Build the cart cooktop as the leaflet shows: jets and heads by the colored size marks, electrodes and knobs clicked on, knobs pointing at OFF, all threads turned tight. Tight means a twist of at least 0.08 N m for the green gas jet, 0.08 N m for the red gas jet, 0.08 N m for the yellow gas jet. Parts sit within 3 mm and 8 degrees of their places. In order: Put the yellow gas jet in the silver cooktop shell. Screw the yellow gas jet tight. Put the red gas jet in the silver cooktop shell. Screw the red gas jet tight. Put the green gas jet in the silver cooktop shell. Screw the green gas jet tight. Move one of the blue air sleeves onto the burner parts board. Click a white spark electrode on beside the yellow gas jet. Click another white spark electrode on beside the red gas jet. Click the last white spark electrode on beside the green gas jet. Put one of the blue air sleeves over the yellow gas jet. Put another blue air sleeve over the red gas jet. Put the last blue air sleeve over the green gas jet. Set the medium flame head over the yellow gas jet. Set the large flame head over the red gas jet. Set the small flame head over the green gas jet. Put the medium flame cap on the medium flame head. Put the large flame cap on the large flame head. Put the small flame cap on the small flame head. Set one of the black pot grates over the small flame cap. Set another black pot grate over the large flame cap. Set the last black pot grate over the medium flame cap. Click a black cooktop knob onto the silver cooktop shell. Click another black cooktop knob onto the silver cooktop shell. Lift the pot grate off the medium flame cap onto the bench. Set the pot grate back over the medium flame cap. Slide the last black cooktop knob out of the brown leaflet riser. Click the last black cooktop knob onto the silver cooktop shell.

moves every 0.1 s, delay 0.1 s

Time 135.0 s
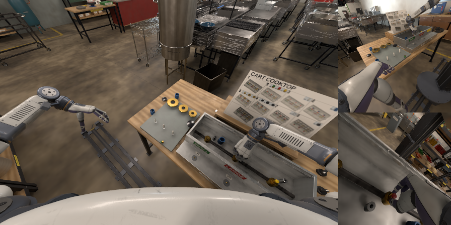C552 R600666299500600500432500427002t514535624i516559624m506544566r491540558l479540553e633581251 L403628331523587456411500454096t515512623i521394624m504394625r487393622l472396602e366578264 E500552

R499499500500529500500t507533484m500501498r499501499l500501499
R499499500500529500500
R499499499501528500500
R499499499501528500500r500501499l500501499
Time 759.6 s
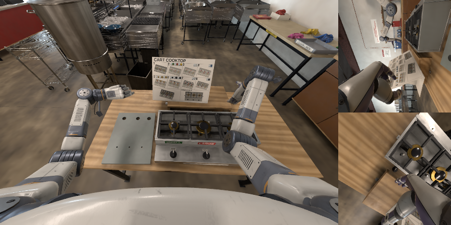C552 R607620384504554584497584446096t515488623i521606624m504607625r488607622l472604602e570611294 L440621385543552574410534528018t515476624i515430625m507457574r490460566l478461560e404614280 E500552

L498498498482492499500
L497498498482492499500
L498498498482491498500
L498498499482491498500
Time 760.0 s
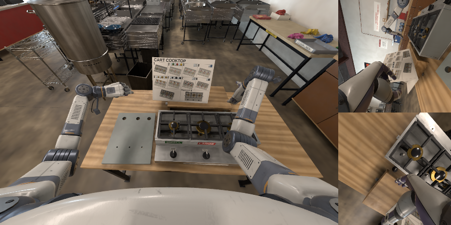C552 R607621384504554584497584446096t515488623i521606624m504607625r488607622l472604602e571611294 L439621384536570562409540508018t515476624i515430625m507457574r490460566l478461560e400612280 E500552

L497499499483491499500
L497498499484489498500
L497499499484488498500
L496499499484488498500
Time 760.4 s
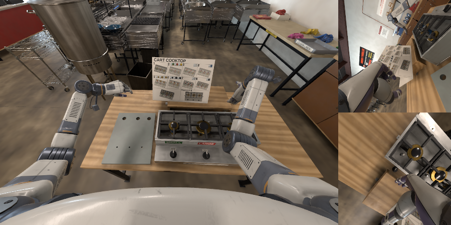C552 R607621384504554584497584446096t515488623i521606624m504607625r488607622l472604602e570611294 L437621382530582548410541485018t515476624i515430625m507457574r490460566l478461560e397609280 E500552

L496498499485488498500
L497499499485487497500
L496499500485487497500
L496499501486486497500
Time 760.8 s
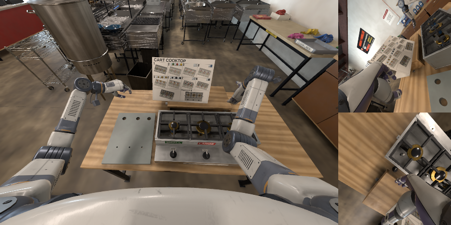C552 R607621384504554584497584446096t515488623i521606624m504607625r488607622l472604602e570611294 L436621382525591534416538460018t515476624i515430625m507457574r490460566l478461560e395607281 E500552

L496500501487485497500
L496500501488485497500
L496499501488485496500
L496499502488484496500
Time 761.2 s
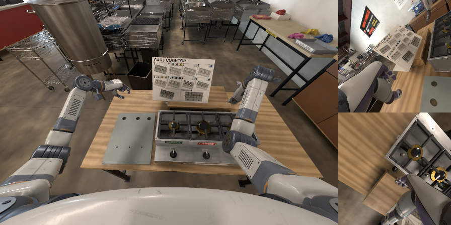C552 R607621384504554584497584446096t515488623i521606624m504607625r488607622l472604602e570611294 L434621382523595521429532438018t515476624i515430625m507457574r490460566l478461560e394606281 E500552

L496500502489483496500
L496500503490483496500
L495500503491483495500
L495500504491483495500
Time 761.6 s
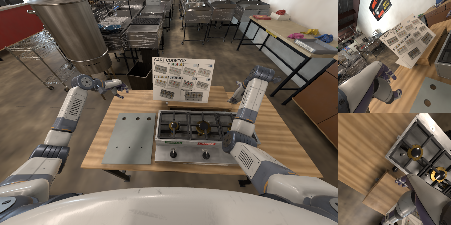C552 R607621384504554584497584446096t515488623i521606624m504607625r488607622l472604602e570611294 L432621382525596512448524418018t515476624i515430625m507457574r490460566l478461560e394605281 E500552

L495501504491483495500
L495500504492483495500
L495500505493482495500
L495500505494482494500
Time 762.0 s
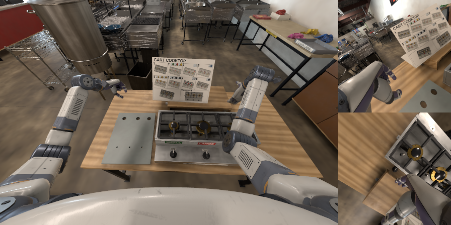C552 R607621384504554584497584446096t515488623i521606624m504607625r488607622l472604602e570611294 L430621384530595507471516406018t515476624i515430625m507457574r490460566l478461560e394605282 E500552

L495500505495482494500
L494501506496482494500
L494501506496482494500
L493500507497481493500
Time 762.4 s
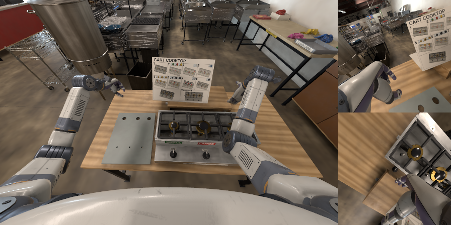C552 R607621384504554584497584446096t515488623i521606624m504607625r488607622l472604602e570611294 L428621386535593508494511401018t515476624i515430625m507457574r490460566l478461560e396607282 E500552

L493500507498481493500
L493500507498482493500
L493501506498482493500
L493501507500482492500
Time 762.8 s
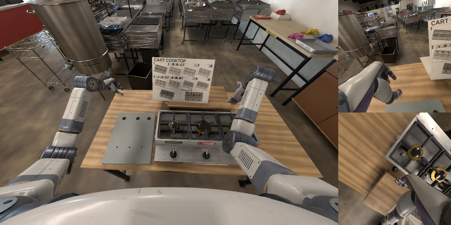C552 R607621384504554584497584446096t515488623i521606624m504607625r488607622l472604602e570611294 L426621389542590515522506403018t515476624i515430625m507457574r490460566l478461560e399609282 E500552

L493501507501482492500
L492500507502482492500
L492501507502482492500
L492501507502482491500
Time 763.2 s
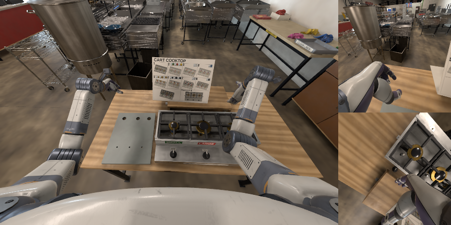C552 R607621384504554584497584446096t515488623i521606624m504607625r488607622l472604602e570611294 L422621393547583529549502413018t515476624i515430625m507457574r490460566l478461560e403612281 E500552

L492501507503482491500
L492501506504483491500
L492502506505484491500
L492501506506483491500
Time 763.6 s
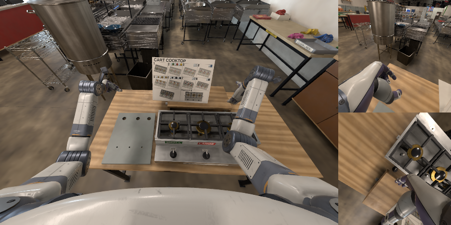C552 R607621384504554584497584446096t515488623i521606624m504607625r488607622l472604602e570611294 L419621396549577542567498426018t515476624i515430625m507457574r490460566l478461560e408616280 E500552

L492499506506483490500
L492496505507484490500
L491494505507485490500
L490491504508485490500
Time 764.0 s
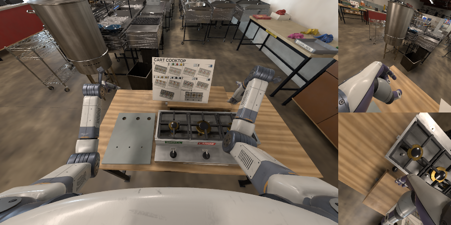C552 R607621384504554584497584446096t515488623i521606624m504607625r488607622l472604602e570611294 L415620399547564561583492445018t515476624i515430625m507457574r490460566l478461560e416620279 E500552

L491488504508485489500e516505501
L493489503508487490500
L494491503507489493500
L496495502504494496500
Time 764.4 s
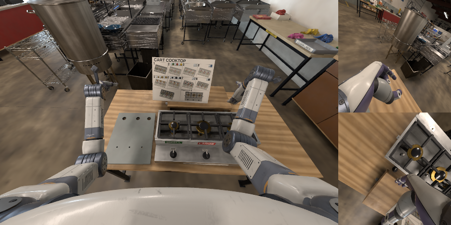C552 R607621384504554584497584446096t515488623i521606624m504607625r488607622l472604602e570611294 L412615401542551575590485460018t515476624i515430625m507457574r490460566l478461560e422622280 E500552

hold
hold
hold
Lt500501500i500499500m500500501
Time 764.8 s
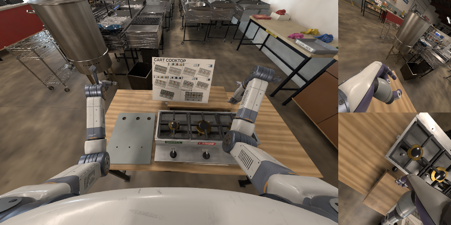C552 R607621384504554584497584446096t515488623i521606624m504607625r488607622l472604602e570611294 L411613402540547579592483464018t515476624i515430625m507457574r490460566l478461560e425623280 E500552

Lt500508502i501490502m499501510r499500504l501501501
Lt500521502i502478502m498488533r499499525l502503513
Lt500530500i504470500m496458548r496474551l499491538
Lt500528497i502475497m498444540r497445551l493460547
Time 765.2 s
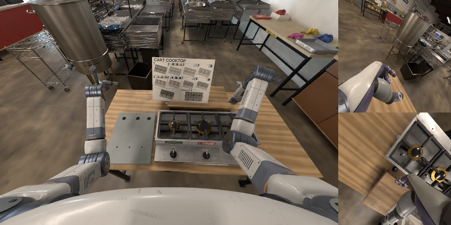C552 R607621384504554584497584446096t515488623i521606624m504607625r488607622l472604602e570611294 L411613402540547579592483464040t515489626i516414628m505454596r490461581l480464567e425623280 E500552

Li504485497m499454519r498436530l491433528
Lm501475502l494444506
Lm501487499r501483498l499473495
Lr500494499l500491495
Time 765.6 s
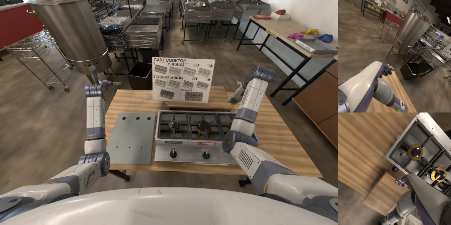C552 R607621384504554584497584446096t515488623i521606624m504607625r488607622l472604602e570611294 L411613402540547579592483464096t515511623i520394624m504402626r487399623l471404607e425623280 E500552

Lr500497499 B500497500
Ll500496498 B499488499
B499474497
B499460496
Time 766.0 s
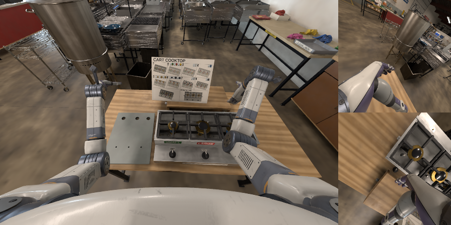C552 R607620384505554584497584446096t515488623i521606624m504607625r487607622l472604602e571611294 L412614402540547579591482464096t515512623i521394624m504394625r487393621l472398603e425623280 E500552

B498448494
B498440494
L503499500500499500500 B499437493
B499439494
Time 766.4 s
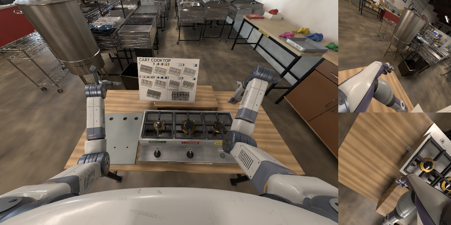C552 R606621384504554584497584446096t515488623i521606624m504607625r488607622l472604602e567611295 L411613402540547579592483464096t515512623i521394624m504394625r487393621l472396602e421623280 E500552

B499445494
B499454495
B500466496
B500480498
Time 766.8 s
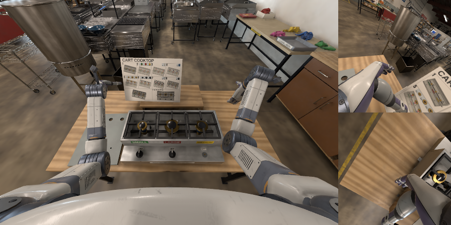C552 R606621384504554584497584446096t515488623i521606624m504607625r488607622l472604602e567611295 L411613402539547579592483465096t515512623i521394624m504394625r487393621l472396602e422623280 E500552

hold
hold
hold
hold
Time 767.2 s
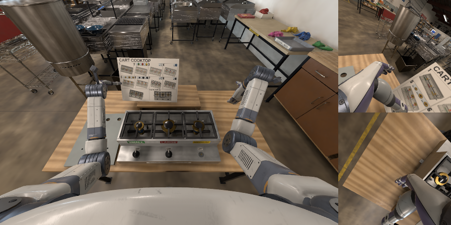C552 R607621384504554584497584446096t515488623i521606624m504607625r488607622l472604602e571611294 L411614402539547579592482465096t515512623i521394624m504394625r487393621l472396602e426623280 E500552

hold
hold
hold
hold
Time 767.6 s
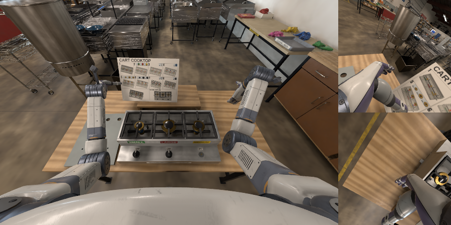C552 R606621384504554584497584446096t515488623i521606624m504607625r488607622l472604602e570611294 L411613402539547579592483464096t515512623i521394624m504394625r487393621l472396602e425623280 E500552

L502502509
L507503519e497492512
L510505527e494487517
L509505530e498485520
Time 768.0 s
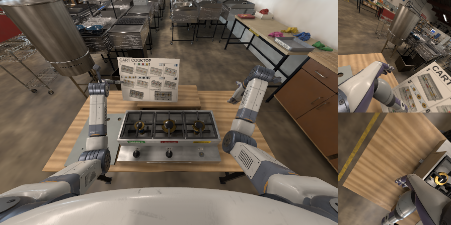C552 R607620384504554584497584446096t515488623i521606624m504607625r488607622l472604602e571611295 L413614406540547579592482464096t515512623i521394624m504394625r487393621l472396602e426621283 E500552

L510506532
L511505532500501500500e504483524
L512505531e499481523
L510505528e501481521
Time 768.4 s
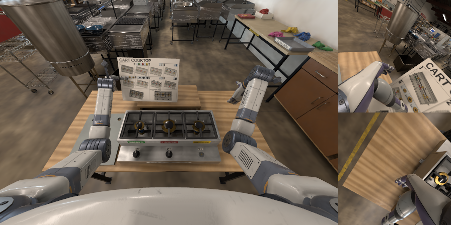C552 R607621384504554584497584446096t515488623i521606624m504607625r488607622l472604602e571611294 L417617418540547579591482464096t515512623i521394624m504394625r487393621l472396602e426615292 E500552

L510504519e504486515
L511502510e503492508
L511500503e501497503
L511499501e500499501
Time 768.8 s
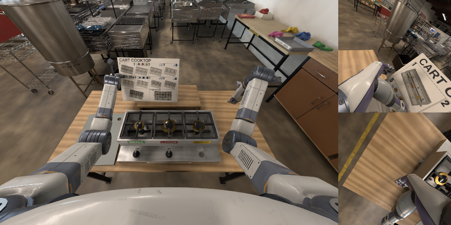C552 R607621384504554584497584446096t515488623i521606624m504607625r488607622l472604602e570611294 L421618427540547579591482464096t515512623i521394624m504394625r487393621l472396602e427609298 E500552

L511500499e499500499
L511500499e499500499
L512500499e500501499
L513500499500500500500e501501500
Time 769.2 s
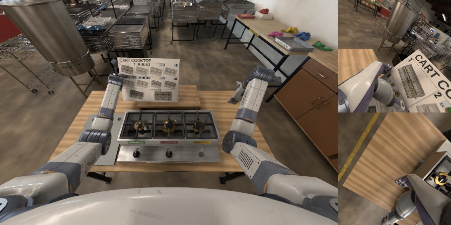C552 R607621384504554584497584446096t515488623i521606624m504607625r488607622l472604602e570611294 L426618427540547579592483464096t515512623i521394624m504394625r487393621l472396602e426609298 E500552

L514500499e503501500
L514500499500499500500e505501500
L514500498e504502500
L513500498e501501500
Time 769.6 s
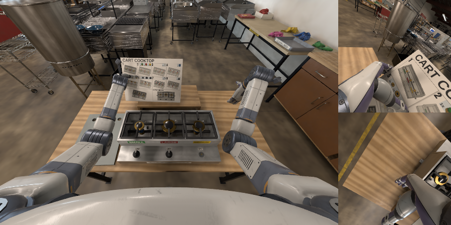C552 R607621384504554584497584446096t515488623i521606624m504607625r488607622l472604602e570611294 L432618426539547579592482465096t515512623i521394624m504394625r487393621l472396602e428609298 E500552

L512500499
L512500499e500499501
L513500499e499499501
L513500499500499500500e499498501
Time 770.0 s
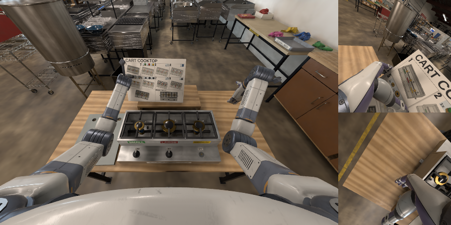C552 R607621384504554584497584446096t515488623i521606624m504607625r488607622l472604602e571611294 L437618425539547579592483465096t515512623i521394624m504394625r487393621l472396602e428609298 E500552

L513500499i501501500e500499501
L513500499e500499501
L513500498e500499501
L512499499i500501501e500498501
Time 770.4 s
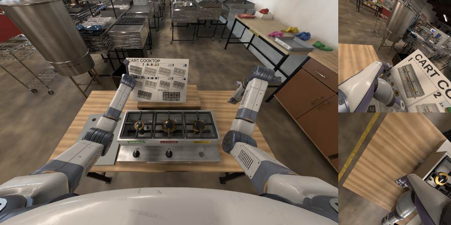C552 R607620384504554584497584446096t515488623i521606624m504607625r488607622l472604602e570611294 L442618425538547580592483466096t515512623i522394624m504394625r487393621l472396602e428609299 E500552

L507500499e500499501
hold
hold
Li499502500
hold
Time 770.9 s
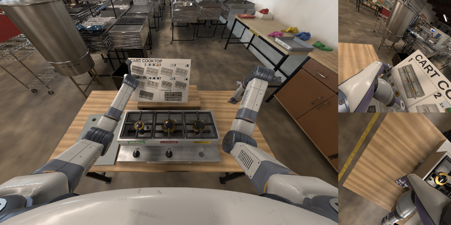C552 R607620384504554584497584446096t515488623i521606624m504607625r488607622l472604602e571611294 L445618424538547580592483466096t515512623i522394624m504394625r487393621l472396602e428608299 E500552

L501500500i499501500
Li500499500
hold
Li500499500
hold
